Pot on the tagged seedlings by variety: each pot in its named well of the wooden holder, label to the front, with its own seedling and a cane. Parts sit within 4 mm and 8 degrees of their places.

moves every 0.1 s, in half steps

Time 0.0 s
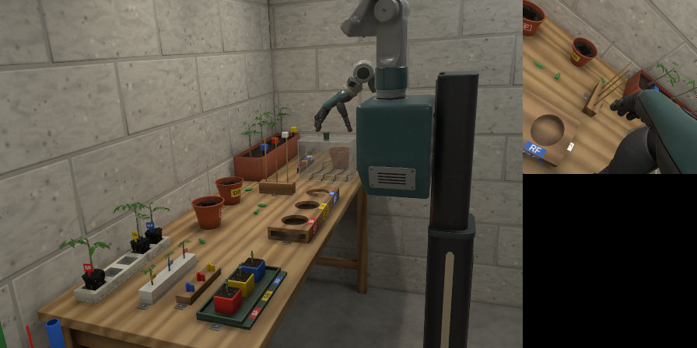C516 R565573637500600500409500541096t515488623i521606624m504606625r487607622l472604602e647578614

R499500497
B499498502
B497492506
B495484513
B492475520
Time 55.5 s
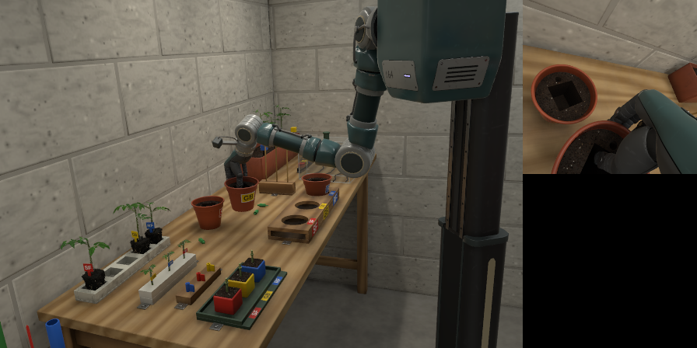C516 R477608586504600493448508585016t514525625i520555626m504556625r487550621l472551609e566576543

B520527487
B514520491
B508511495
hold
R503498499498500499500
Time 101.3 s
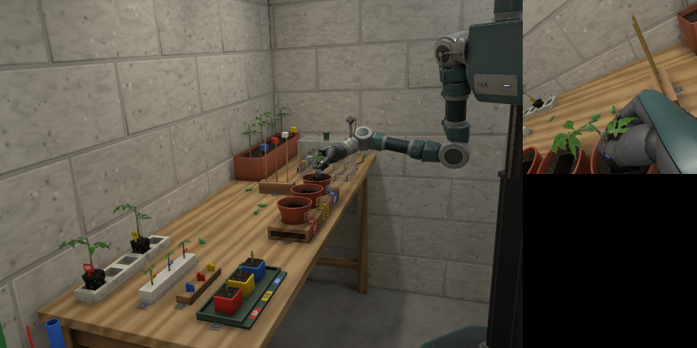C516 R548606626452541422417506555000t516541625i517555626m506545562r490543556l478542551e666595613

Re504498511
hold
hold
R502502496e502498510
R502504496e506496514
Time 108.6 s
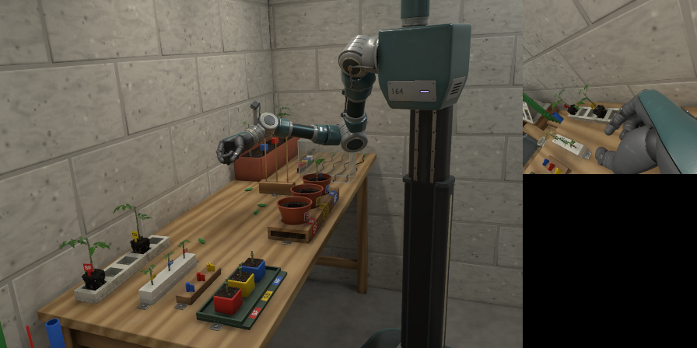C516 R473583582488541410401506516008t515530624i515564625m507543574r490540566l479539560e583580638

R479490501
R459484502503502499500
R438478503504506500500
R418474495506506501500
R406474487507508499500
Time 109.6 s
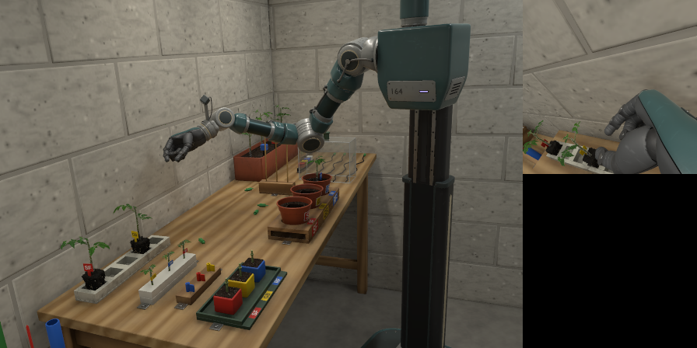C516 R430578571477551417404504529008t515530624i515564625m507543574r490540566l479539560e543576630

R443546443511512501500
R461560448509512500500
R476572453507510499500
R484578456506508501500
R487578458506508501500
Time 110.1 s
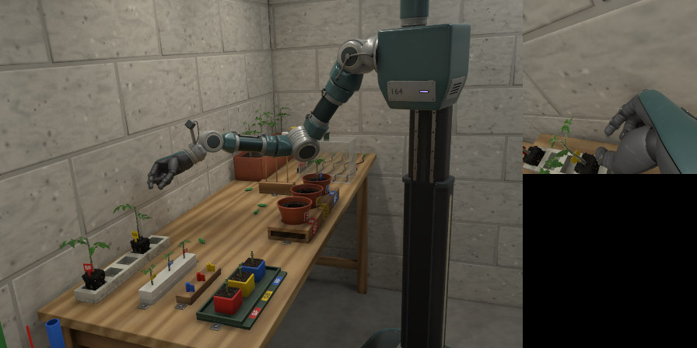C516 R420596558470557424407501537008t515530624i515564625m507543574r490540566l479539560e536580614

R489578459506508501500
R489576459504508500500
R487564458504506500500
R486546460
R489526468503502499500
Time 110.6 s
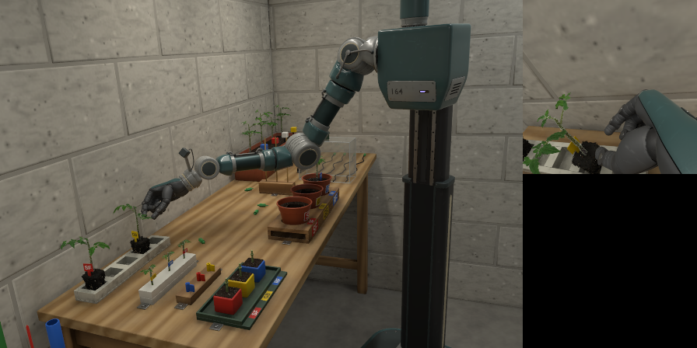C516 R416613547467560427409500541008t515530624i515564625m507543574r490540566l479539560e535582599

R494510477
R497500488
hold
hold
hold
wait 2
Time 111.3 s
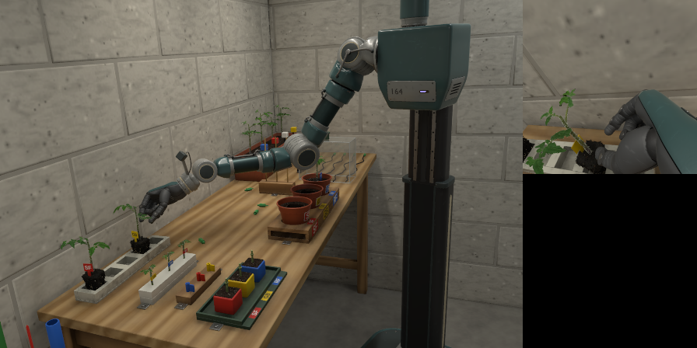C516 R415614544467561428409500541008t515530624i515564625m507543574r490540566l479539560e533582595

R505496503
hold
hold
R504498502
hold
R503496499
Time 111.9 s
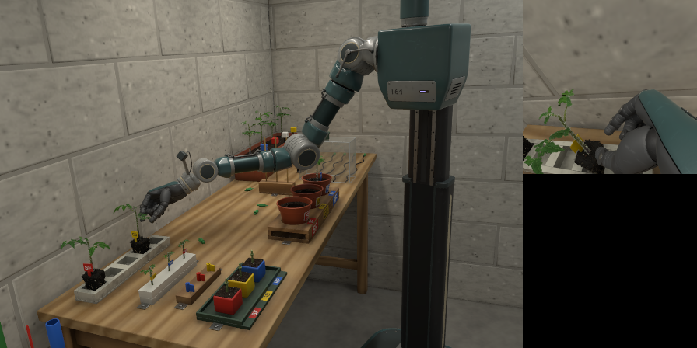C516 R415614545467561428409500541008t515530624i515564625m507543574r490540566l479539560e533582596

R501496494
R498498486499500502500
R494500477
R490500471
R489498468
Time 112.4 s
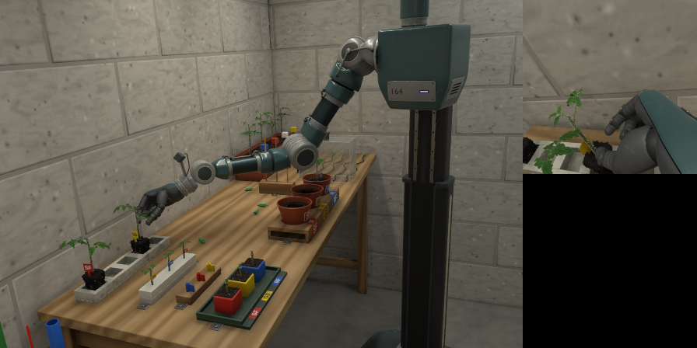C516 R413614540467560427409500541008t515530624i515564625m507543574r490540566l479539560e531581592

R490498471
R493498479
R496496485
R500496491
hold
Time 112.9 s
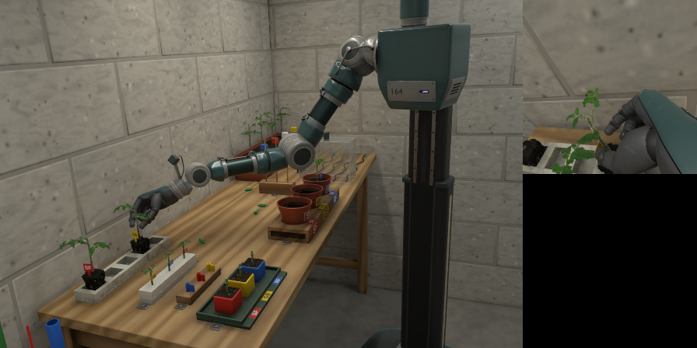C516 R411613535467560427409500541008t515530624i515564625m507543574r490540566l479539560e529579587

hold
hold
R503498499t500505500i501496500
R504498497
R504498497t500505500i501496500
Rt499504500i500496500
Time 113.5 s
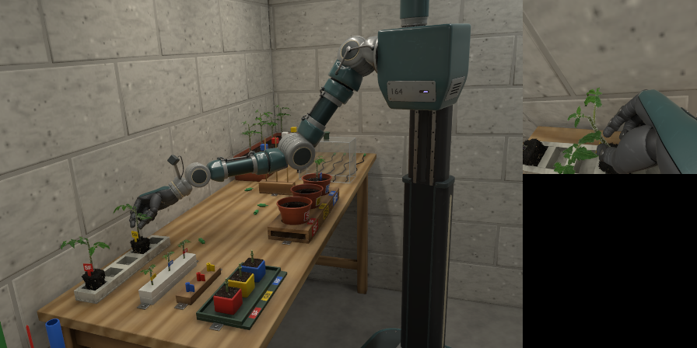C516 R411614534467560427409500541001t515535624i516559625m507543574r490540566l479539560e529579586

Rt500504500i500496500
Rt500505500i500496500
Rt500505500i500495500
Rt500503500i501495500
R504488500t500503499i501497499e493484505
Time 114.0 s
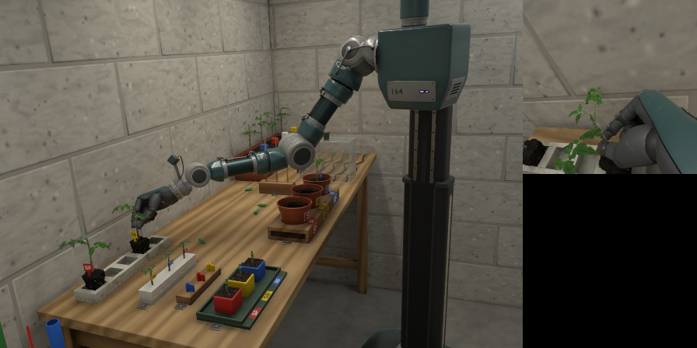C516 R411613534467560427409500541000t515539625i516555626m507543574r490540566l479539560e529579586

R504472500t500508497i501493497m500500497r500500498l500500498e493468505
R502454501t501510496i501493496r500500497l501500497e495456502
R504446502t501510497i501491497m500500497r500500497e496454500
R504446500m500500497r500500497l501500497e496454500
R504454500m500500497r500500497e496454500
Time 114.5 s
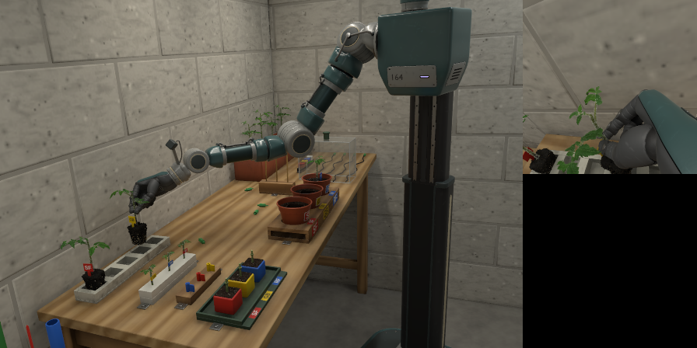C516 R411601534467560427409500541000t515540624i516555626m507543570r490540562l479539556e529570587

R503466499i502490497m500500497l500500498e494454499
Rm500500497r500500497l500500498e494470499
hold
Rm500500497r500501497l500501498
hold
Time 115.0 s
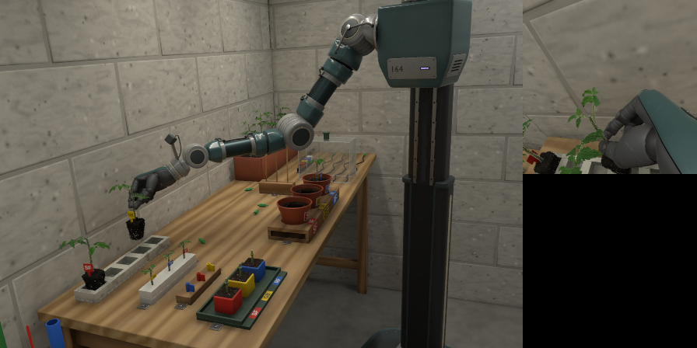C516 R411599534467560427409500541000t515540625i517554626m507544566r490541558l479540553e528564587

Rt502509497m500500497l500501498
R505496503500498500500
R509490504m500501498r500501499l500501499
R515478510500496500500
R527462518500490500500
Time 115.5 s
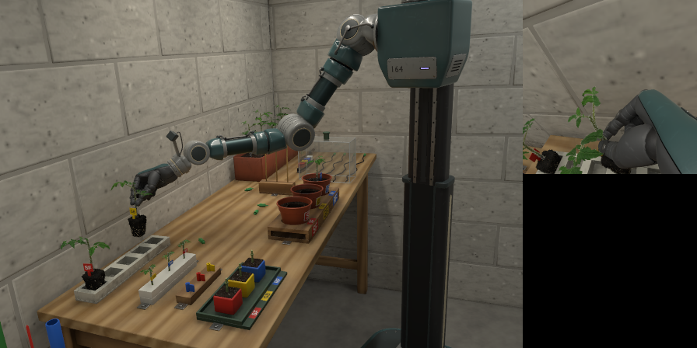C516 R413596536469560427408500539000t515540625i517554626m507545563r490542556l478541551e529565589

R538448527500484500500r499501499
R549442533500480500500
R556442536500476500500
R566450543500472500500
R574460549500470500500
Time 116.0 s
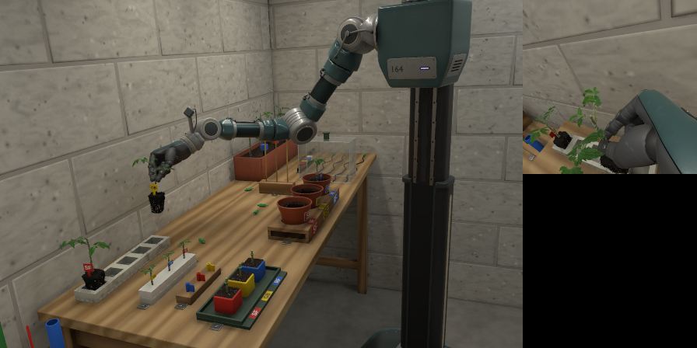C516 R427583546485561422402500520000t515540624i517554626m507545563r490542556l478541551e534564612

R582472556498466499500e528472607
R587482558498464499500
R586488560500464500500
R585488559500462500500
R584490557500462500500
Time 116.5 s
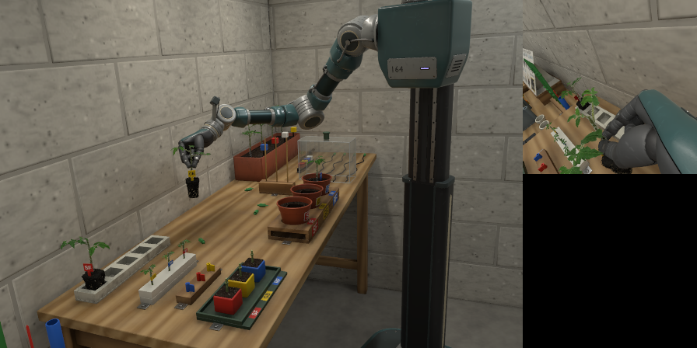C516 R451579562511561422401501487000t515540624i517554626m507545563r490542556l478541551e544556637

R583492554500462500500
R582494551501462498500
R583496549499462497500t503509497r500501500
R584498546498462499500
R586500542500464500500
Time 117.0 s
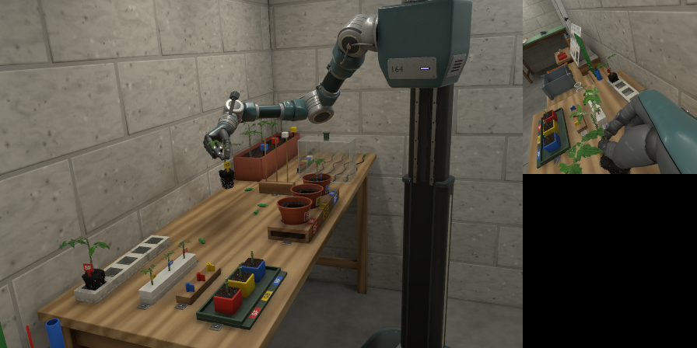C516 R474578575537561430411502454000t516540625i517554626m507545563r490543556l478541551e554553646

R590500540501464498500
R592502534501462498500
R596506531500462500500
R599508531498464499500
R600508531499466497500
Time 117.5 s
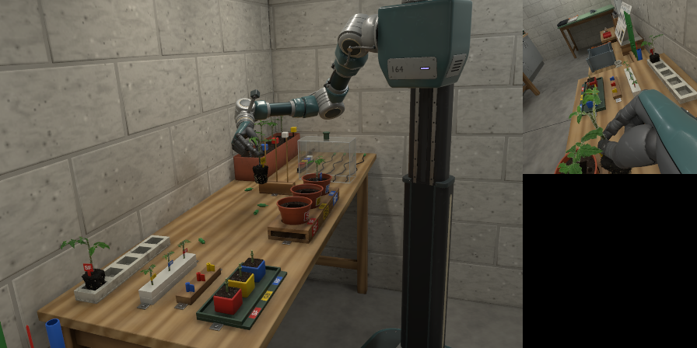C516 R500580585559560446431503428000t516540625i517554626m507545563r490543556l478541551e565551652

R600506531501466498500
R601508530501468498500e542480523
R600508529501470498500
R595510529501474498500
R583514525501478498500
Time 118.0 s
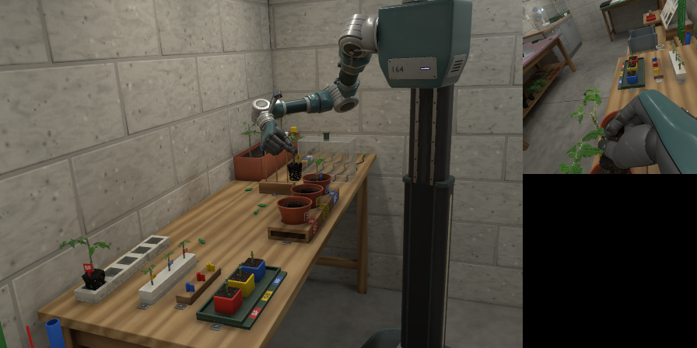C516 R527582594572560464453504412000t516540625i517554626m507545563r490543556l478541551e579547657

R561528517501486498500
R536540509500492500500
R516538503
R505528498
R499516497
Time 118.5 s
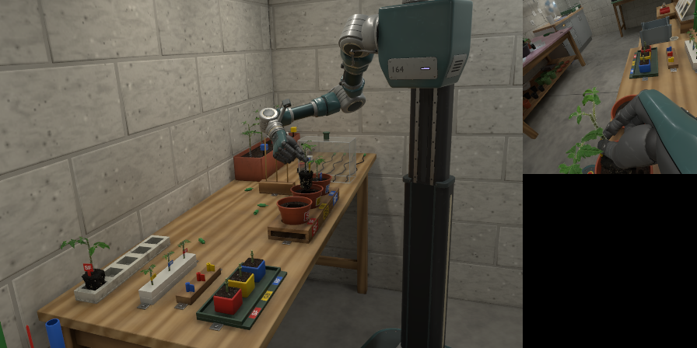C516 R534590597574560468458504409000t516540625i517554626m507545563r490543556l478541551e584547657

hold
hold
R502498496
hold
R503506499
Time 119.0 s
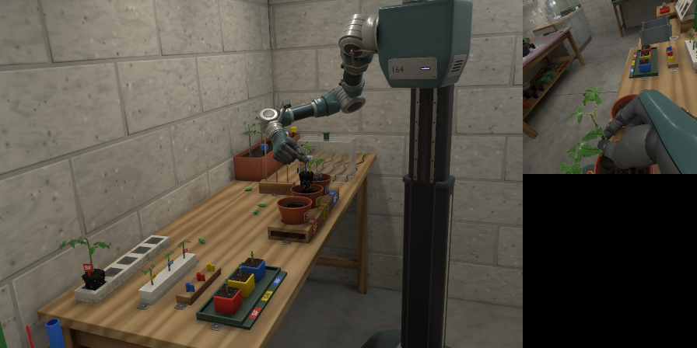C516 R534591596574560468458504409000t516540625i517554626m507545563r490543556l478541551e584547656

R503514499497502501500
R503520499496504503500
R503526499497504501500
R501532498
R499536497
